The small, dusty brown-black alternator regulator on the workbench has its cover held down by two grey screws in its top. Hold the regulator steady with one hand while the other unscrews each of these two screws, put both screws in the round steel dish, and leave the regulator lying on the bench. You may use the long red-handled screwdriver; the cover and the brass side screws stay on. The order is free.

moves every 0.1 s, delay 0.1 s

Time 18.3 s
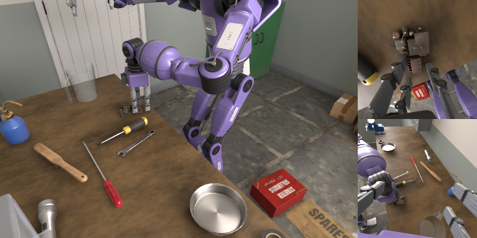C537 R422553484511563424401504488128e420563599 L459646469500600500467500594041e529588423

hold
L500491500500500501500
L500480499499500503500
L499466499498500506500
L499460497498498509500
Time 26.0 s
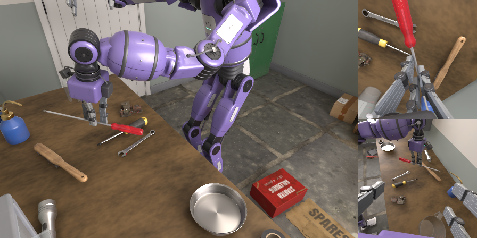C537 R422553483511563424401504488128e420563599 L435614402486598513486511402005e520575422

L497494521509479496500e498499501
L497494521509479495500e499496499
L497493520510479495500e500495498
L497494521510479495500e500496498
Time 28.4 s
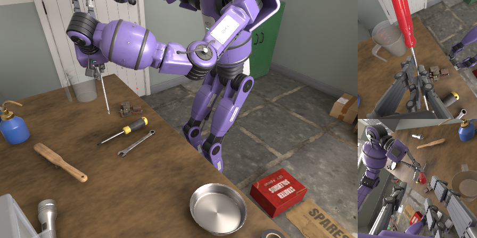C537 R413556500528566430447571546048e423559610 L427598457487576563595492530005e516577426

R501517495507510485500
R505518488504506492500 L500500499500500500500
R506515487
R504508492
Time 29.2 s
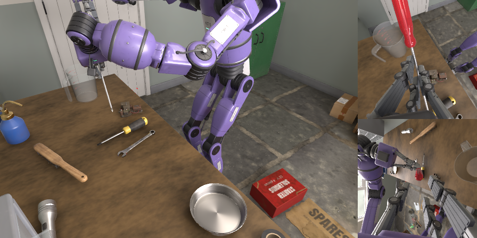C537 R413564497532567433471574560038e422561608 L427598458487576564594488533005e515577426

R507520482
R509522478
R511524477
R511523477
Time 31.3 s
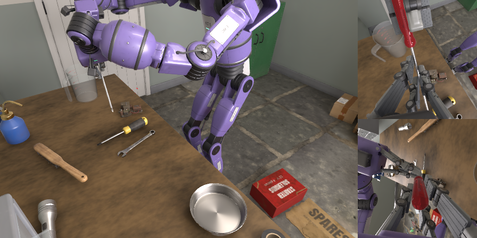C537 R422583479532567433472574561019e421571597 L427598458487576564594488533011e515577426

L500500500
hold
L500495497
L502488490
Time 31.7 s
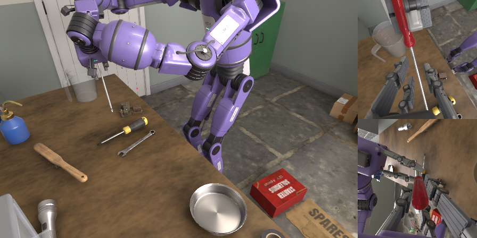C537 R422583479532567433472574561019e421571597 L427598458487576564594488533030e515577426

L504484485499503503500
L507484484497508507503
R501498499503502499500 L508489489494514511500
R501493497508507496500 L507497496492519514500e508491493
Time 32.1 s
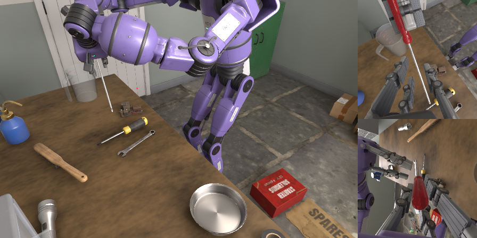C537 R422583479532567433472574561019e421571597 L429592452486576563596494528030e516573424

R502488494515513494500 L507504502492521515500e509495494
R504483492523520493500 L508506502491521516500
R505479490527525493500 L508507502491522515500
R505477489527529493500 L508506501491523514500
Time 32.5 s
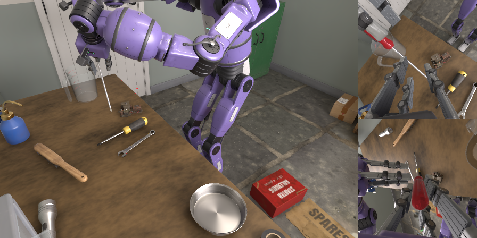C537 R423577476524582448496555584019e418561588 L433592452487582556597521492033e520571421

R505477489526531495500 L507506502492523514500
R504477490525532498500 L507506502492523514500
R505478490524532501500 L507506502491523513500
R505478490522532503500e513451456 L507505502491523513500
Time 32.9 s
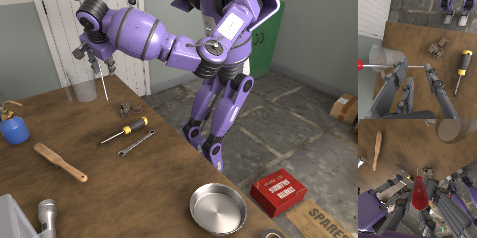C537 R425568472513595473536521591019e417542567 L436595453487586550584536459033e522572420

R504481492518528504500e516448467 L508505502492524512503
R503485495512520504500e515459477 L508506502492524512503
R501492497506512503500e510476487 L507506503491524511503
R500497499 L507506503491525510503
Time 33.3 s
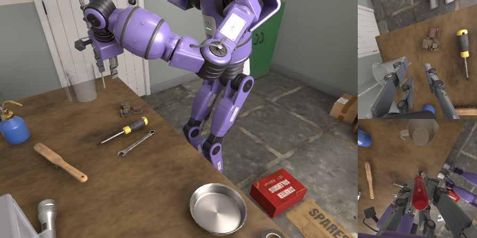C537 R427560468501600498570501572019e423522551 L439597453487590543555542428033e525573419

L506505502492525510500
R499500501500500500500 L507506503492525509500
R500499500 L508505502492525509500
L508505502492525509500
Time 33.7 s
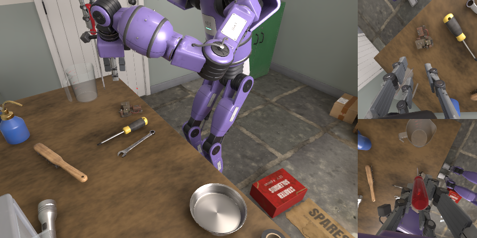C537 R426559468500600500573500568019e424520550 L443600455488593534511535407036e527573418

L508506502492526508500e503503499
L507506502491526507500
L506506502491526507500
L507505502492526506500
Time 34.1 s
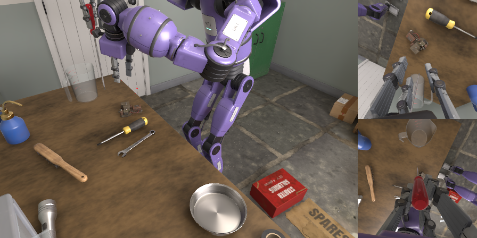C537 R426560468500600500573500569019e424520549 L446603456489596526469521407036e529574418

L506504502494520504500
L503502501497509502500
hold
hold
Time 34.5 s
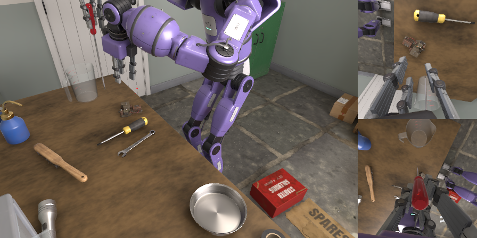C537 R426559468500600500573500569019e424520550 L448604456488597522448513416036e530573417

hold
L503502502495512501500
L506505502492523504500
L507506503490527504500
L507505502491527504503
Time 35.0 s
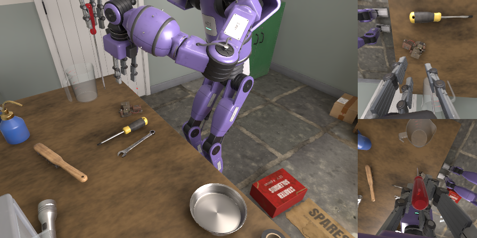C537 R426559468500600500573500569019e424520549 L449606457489598519433507426036e531573417

L507505502492527503500e503487495
L508506502492527502500e503485495
L508505502492527502500
L507505502492527502500
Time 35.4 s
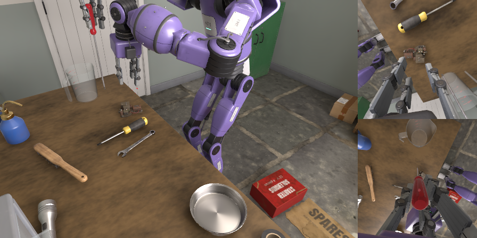C537 R426559468500600500573500569019e424520550 L453608458490599510409495460039e532569415

L507506502492527501500
L507506502492527500500
L507505502492527500500
L508505502493526499500
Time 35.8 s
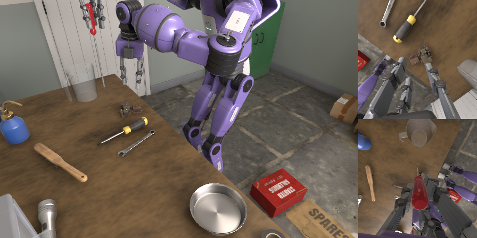C537 R426560468500600500573500569019e424520550 L456610459491600502400491497039e532567415

L508506502493526498500
L507506502492527498500
L507505503492527497500
L507505502493527497503
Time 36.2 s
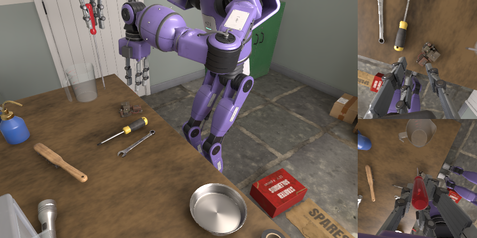C537 R427559468500600500573500569019e424520550 L459613460492599493410496544039e531565415

L508505502493527496500
L508506502493527495500
L507505503493527495500
L506506503493526495500
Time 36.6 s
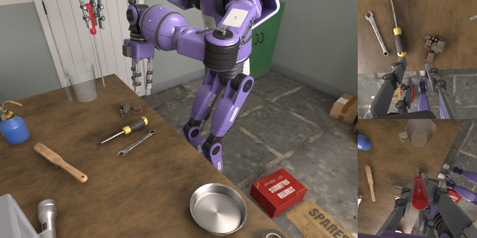C537 R427559468500600500573500569019e424520550 L462615460493599486432506573039e530563415

L504512505493524495500
L501521509494520495500
L494530514497511497500
L489536517
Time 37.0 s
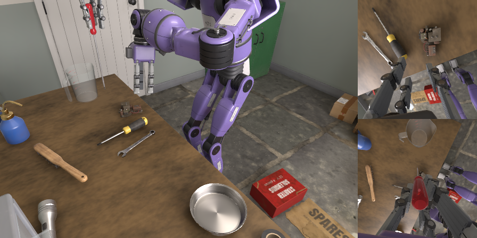C537 R427559468500600500573500569019e424520550 L464622463494597477469520593042e527564416

L490532515500500500500
L493522510
L497510505
hold
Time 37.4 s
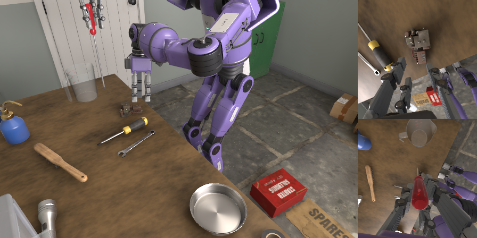C537 R426560468500600500573500569019e424520549 L460635469494597476472521594042e520572421

L500500500
hold
L500501500
L501508500
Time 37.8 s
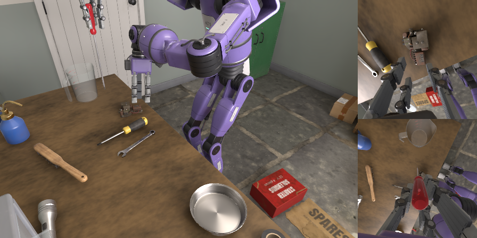C537 R426559468500600500573500569019e424520550 L460636470494597477472521594042e520572421

L502516500
L502519500
L501517500
L500514500
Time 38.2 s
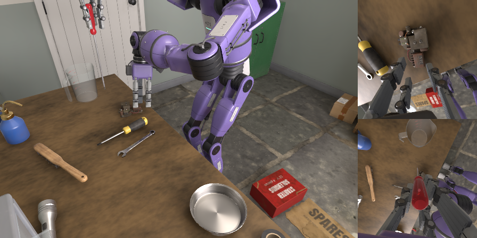C537 R426560468500600500573500569019e424520550 L461642469494597477472521594042e521575422

L500509500500500500496
L500505500
hold
hold
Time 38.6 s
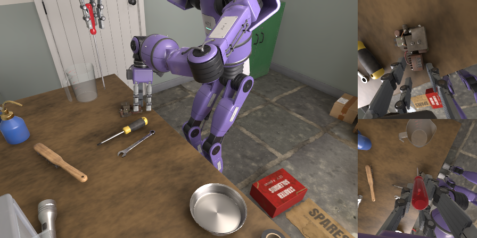C537 R426559468500600500573500569019e424520550 L461646470494597477472521594040e522578423

L500500500500500500486
hold
L500500500
hold
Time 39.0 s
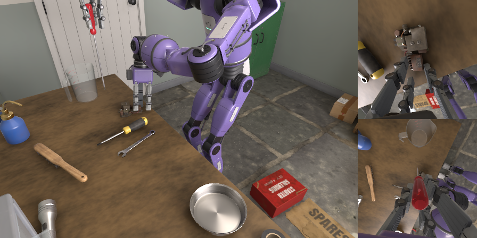C537 R426559468500600500573500569019e424520550 L461646469494597477472521594030e522578423

L500500500500500500492
hold
hold
R507501498500498500500e502494499
R516504497500495500500e503490499
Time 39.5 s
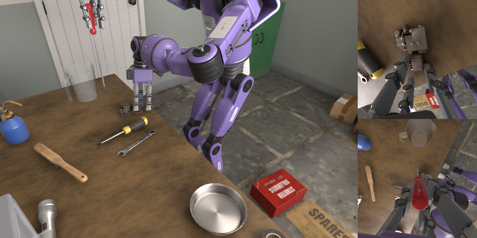C537 R426559468500600500573500569019e424520550 L461646469494597477472521594030e522578423

R526506495500492500500e503494496 L501500500500500500504
R533508493501490499500
R536510492501489499500 L500500499
R534513493500489499500
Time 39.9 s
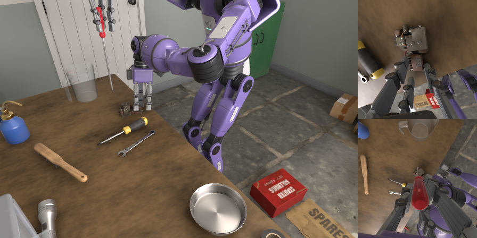C537 R437562466500600500565500576019e426518547 L461646470494597477472521594030e522578422

R521515496500493500500
R509517498
R502515500
R499511500
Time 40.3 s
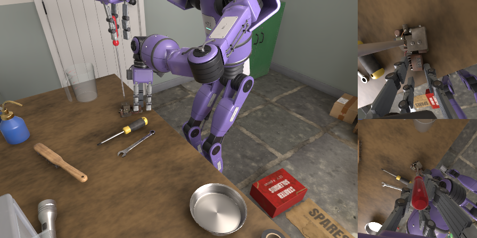C537 R447568464500600501556500583019e426521544 L461646469494597477472521594030e522578422

R499506500
hold
hold
hold
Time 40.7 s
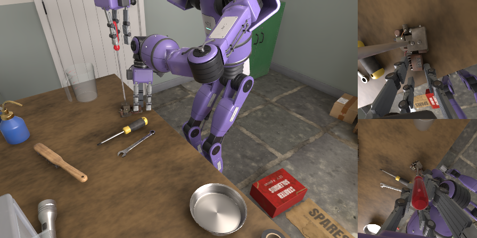C537 R447572464500600501556499583019e425522544 L461646469494597477472521594030e522578422

R501501501
R502502501
R502503500
R501504500
R500504500
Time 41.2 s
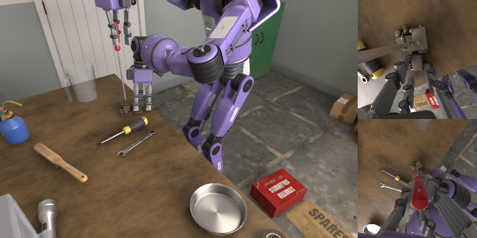C537 R448573464500600501556499583019e425523544 L461646469494597477472521594030e522578422

R500504500
R500504500
R500504500
R500500500
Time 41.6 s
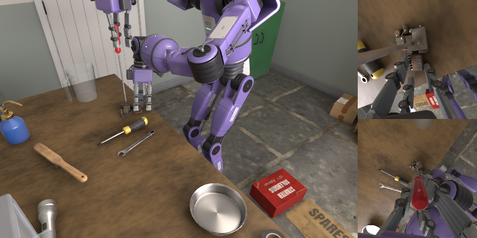C537 R448575464500600501556499583019e425524544 L461646469494597477472521594030e522578422

hold
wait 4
R500502500
R500505500500496499500
R501505503500476499500
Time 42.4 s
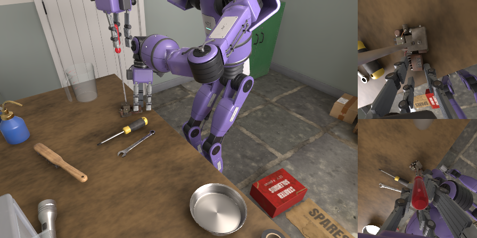C537 R448575464500600501555499583019e425524544 L461646469494597477472521594030e522578422

R501505505500455499500
R500505506500446499500
R500505507500444499500
R499505507500444499500
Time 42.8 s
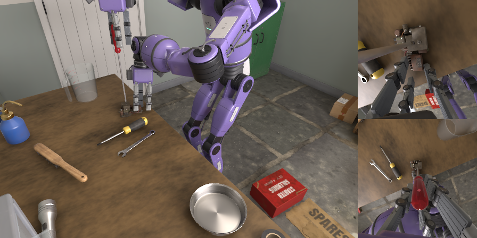C537 R448575466500600501492499600019e424526545 L461646469494597477472520594030e522578422

R497505506500444499500
R496505505500443499500
R495505504500443499500
R494505503500444499500
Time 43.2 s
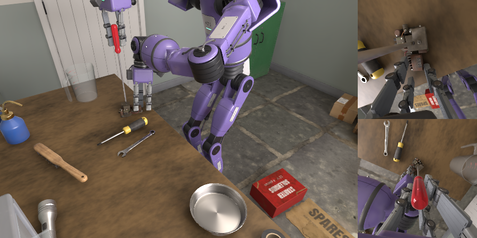C537 R447575468500600500419500559019e423530547 L461646469494597477471520594030e522578422

R494505502501444500500e499502502
R493505501501444500500e500493503
R493505500501444500500e500497502
R493505499500444500500e500504498
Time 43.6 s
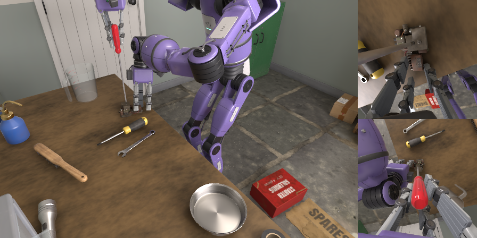C537 R444575469501600500403501478019e422530549 L461646469494597477471520594030e522578422

R494505497500444500500
R496505496501444500500
R497505495500444500500e501500495
R497505494500444500500e502494496
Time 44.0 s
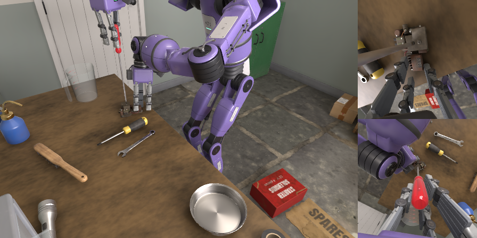C537 R442575468501600500453501412019e422532548 L461646469494597477471520594030e522578422

R498505494500444501500e502499495
R500505494500444501500e502505493
R502505494500444500500e502506492
R503505494500444500500
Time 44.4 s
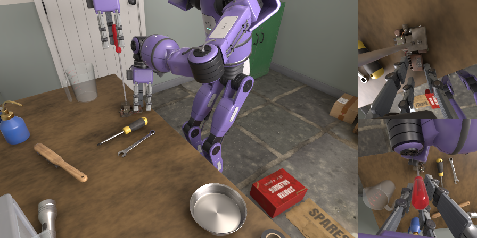C537 R442575465501600500536500407019e423530545 L461646469494597477471520594030e522578422

R503504495500448500500e502501494
R502500497500467500500e502493498
R500496500499492500500
R498495502499522500500e500490505
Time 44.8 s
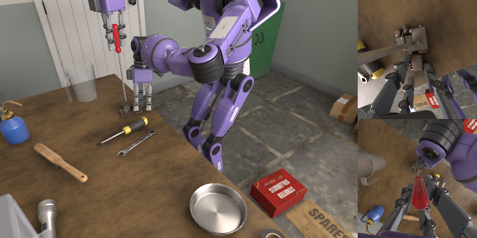C537 R443575463501600501582500443019e424530543 L461646469494597477472521594030e522578422

R497497504500545500500e500490506
R497500506501553500500e499493507
R497500506501555500500e499493507
R499500506501555500500e499494507
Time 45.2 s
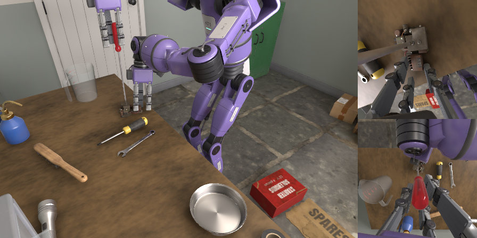C537 R442574465501600500529500404019e424526546 L461646469494597477472521594030e522578422

R501499506500555500500e500491507
R502500506500555501500
R503500506501555500500
R504500505501555500500
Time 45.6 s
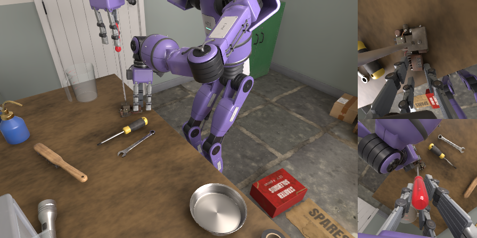C537 R442574468500600500447500415019e424523549 L461646469494597477472521594030e522578422

R504499503500555500500
R506500502500555500500
R506501502500555500500e503489502
R506500500500555500500e504487501
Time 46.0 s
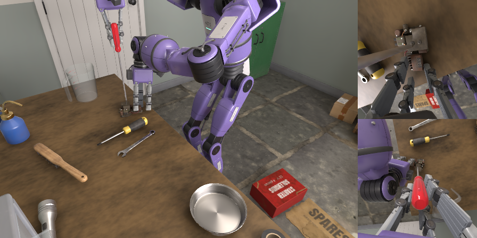C537 R444574469501600501401501484019e424520550 L461646469494597477472521594030e522578422

R507499499500556500500
R506500498501556500500
R505499496501555500500
R504500495500555500500
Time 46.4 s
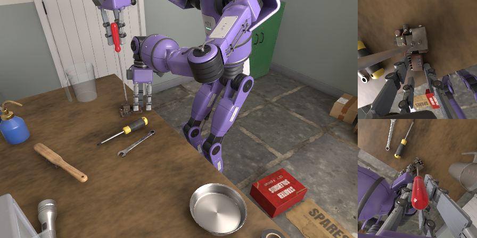C537 R447574469501600501424500564019e426514550 L461646469494597477472521594030e522578422

R503500494500555501500e507486496
R502499494500555500500
R501499494500555500500
R499500494500555501500
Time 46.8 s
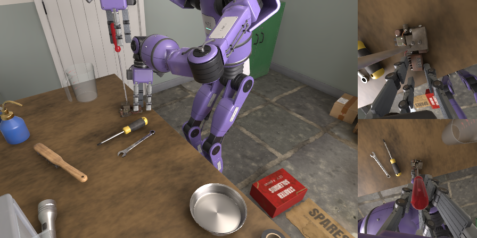C537 R448574466501600500498500600019e429509548 L461646469494597477472521594030e522578422

R497500494500551501500
R498500497500532500500
hold
hold
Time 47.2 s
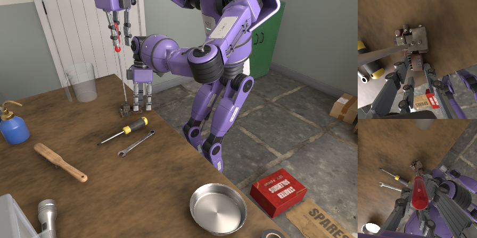C537 R448574464501600500555500583019e431506547 L461646469494597477472521594030e522578422

R500500500500500500500
hold
hold
R499499501
R499499502501500500500
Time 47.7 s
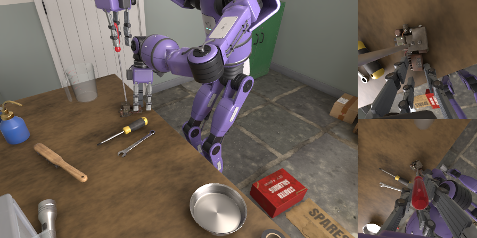C537 R448574464501600500555500583019e431506547 L461646469494597477472521594030e522578422

R499500501
hold
hold
hold
R500503500
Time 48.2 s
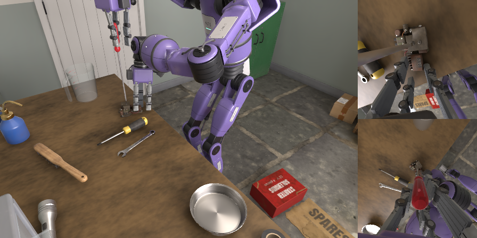C537 R447574464501600501556499583019e431506546 L461646469494597477472521594030e522578422

R500506501500496500500
R501505503500477500500
R502503505499456500500
R501503506499446500500e494509505
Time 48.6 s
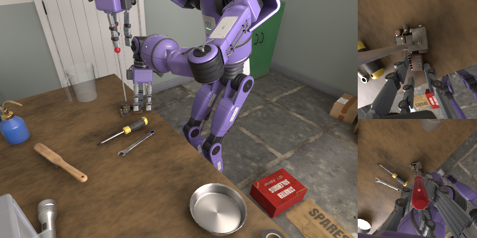C537 R448575465500600501534499594019e430507547 L461646469494597477472520594030e522578422

R500503506500444499500e494509506
R499503506500444499500
R498503506500444499500
R496503506500444499500
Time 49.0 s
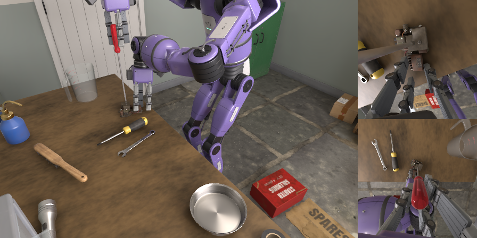C537 R448575468499600500451500587019e427511549 L461646469494597477472520594030e522578422

R495503505500444499500
R494503503500444499500e495511503
R494503502501444499500e496510502
R494503501501444500500e496512500
